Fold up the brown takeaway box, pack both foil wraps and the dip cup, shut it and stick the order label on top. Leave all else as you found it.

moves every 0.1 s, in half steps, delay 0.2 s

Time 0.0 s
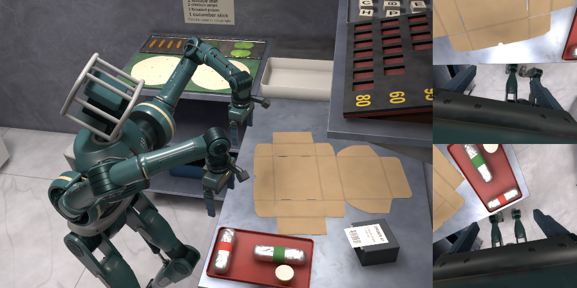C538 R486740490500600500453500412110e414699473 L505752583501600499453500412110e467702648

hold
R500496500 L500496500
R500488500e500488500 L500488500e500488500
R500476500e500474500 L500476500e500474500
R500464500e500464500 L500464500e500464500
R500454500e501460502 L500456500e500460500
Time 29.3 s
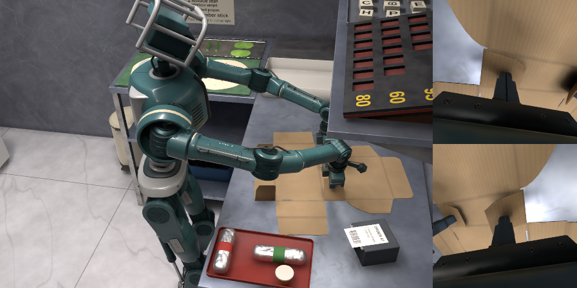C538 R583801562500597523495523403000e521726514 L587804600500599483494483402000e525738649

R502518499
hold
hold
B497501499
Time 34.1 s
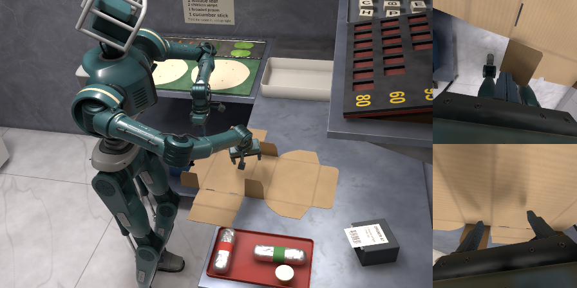C538 R508798602509589545400509501086e454722527 L466797636499599485478485404000e470742720

R498516521510530512500
R498522513507520508500
R497530505503508503500
R500528500
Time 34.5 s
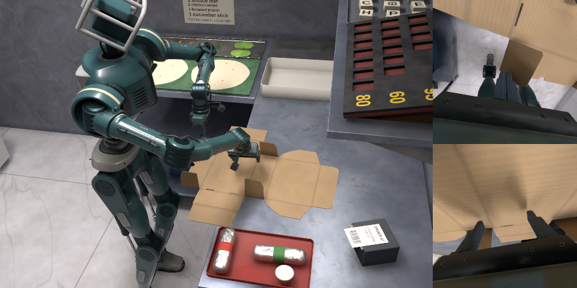C538 R508802606511587549402500521086e454725528 L466798636499599485478485404000e470742720

R500524500
R500524500
R500534500
R500538500 L502502501500500500500
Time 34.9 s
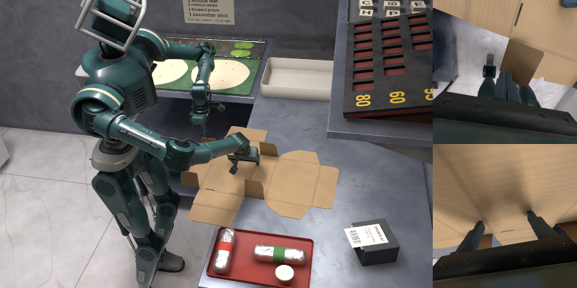C538 R508805606511586550403500522086e454728529 L466797636499599485478485404000e470742720

hold
hold
hold
hold
L506500500
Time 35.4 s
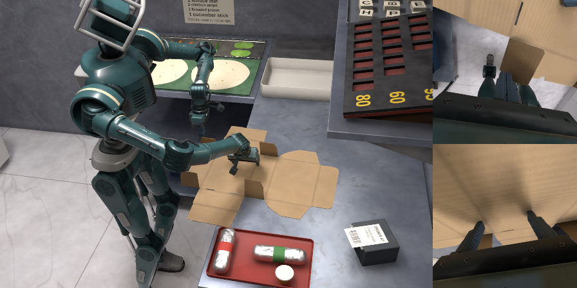C538 R508805606511586550403500522086e454729529 L465797637500599485478485404000e470742720

L510502499
L510502499
hold
hold
R513536500496498499500 L507500502
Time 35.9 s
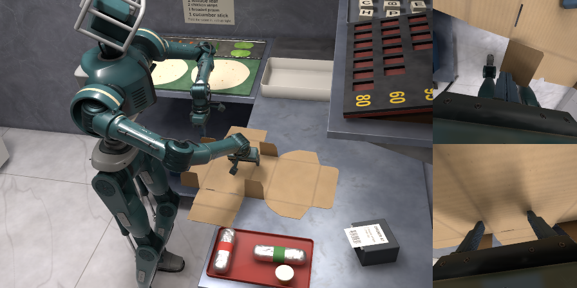C538 R508805606511586550403500522086e454729529 L466797636500599485478485404000e470742720

R525534501496496499500 L511500503
R535534500496496499500 L513500502
R506504500500500500500 L504502501
hold
R504506501500500500500
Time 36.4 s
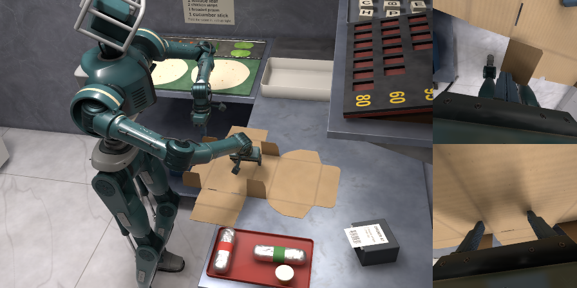C538 R509805606511586550402500521086e454729530 L467797637500599485478485404000e470742720

hold
hold
R500508500 L501502498
R504510499 L503500497
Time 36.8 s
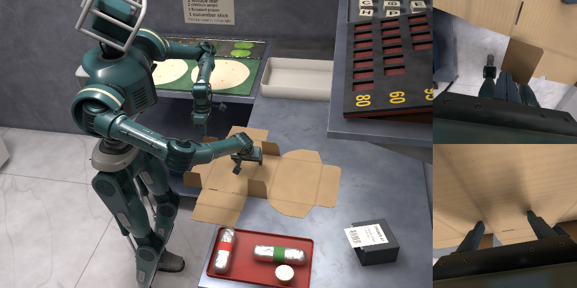C538 R510805606511586550402500522086e455729530 L467797637500599485478485404000e470742720

R508510498500498500500 L505500496
R513510496 L507498496
R517510495498498501500 L505498496500502500500
R521510494498496501500 L506500498
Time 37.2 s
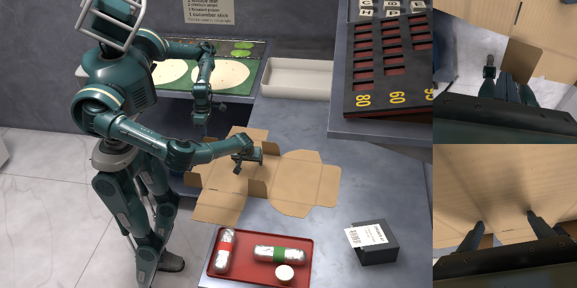C538 R512805606511585551402500521086e455730531 L468797636500599485478485404000e470742719

R521510494 L506500498
R521510494498498501500 L505498496502500499500
R523510493498496501500
R525510493
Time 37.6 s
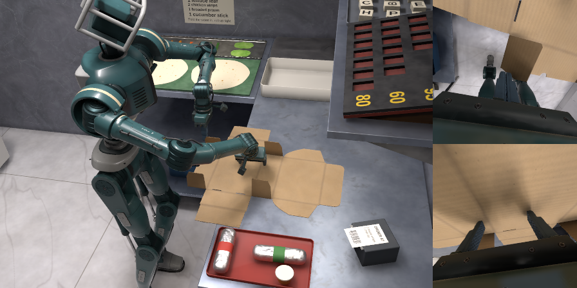C538 R515805605510586551402500519086e456731534 L468796636500599485477486404000e471742719

R520510492
R515508493
R495498491
R472486490498504501500
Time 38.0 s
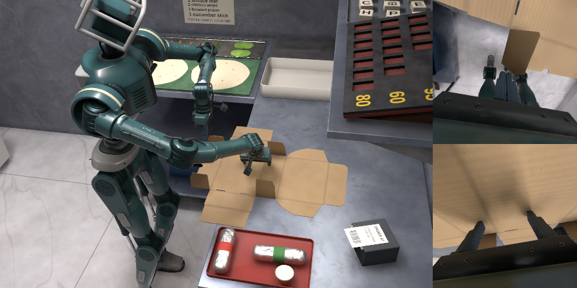C538 R520805604509586551401500517086e456732537 L469796636500599486477486404000e471742718

R449484490498508501500
R441494491498510501500
R460508493498506501500
R487516498
